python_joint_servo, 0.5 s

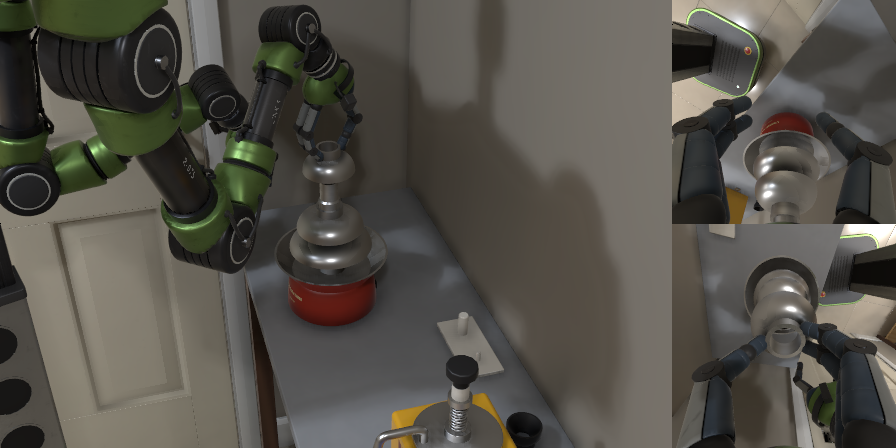R joints -35 19 115 -21 -100 -155, 496 30 336, -3 0 -100, -100 -1 3, 34, tips 0 -26 145, 12 25 147, -12 25 146. L joints -11 -14 126 -18 -78 -151, 415 190 192, -3 -2 -100, 94 34 -3, 71, tips 0 45 145, 12 -43 147, -12 -43 147. Torso joints 754. Camera -176 -1160 1101, 41 72 -56, 86 -51 -2
right.servo_j([-0.617, 0.327, 2.007, -0.364, -1.746, -2.708])
right.gripper.move(0.034)
right.move_thumb(0.000, -0.026, 0.145)
right.move_index(0.012, 0.025, 0.147)
right.move_middle(-0.012, 0.025, 0.146)
left.servo_j([-0.185, -0.244, 2.202, -0.321, -1.370, -2.634])
left.gripper.move(0.071)
left.move_thumb(0.000, 0.045, 0.145)
left.move_index(0.012, -0.043, 0.147)
left.move_middle(-0.012, -0.043, 0.147)
torso.move(0.754)

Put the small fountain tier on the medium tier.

right.servo_j([-0.618, 0.230, 1.915, -0.358, -1.573, -2.641])
right.gripper.move(0.019)
right.move_thumb(0.000, -0.006, 0.138)
right.move_index(0.012, 0.010, 0.142)
right.move_middle(-0.012, 0.010, 0.142)
left.move_middle(-0.012, -0.044, 0.147)
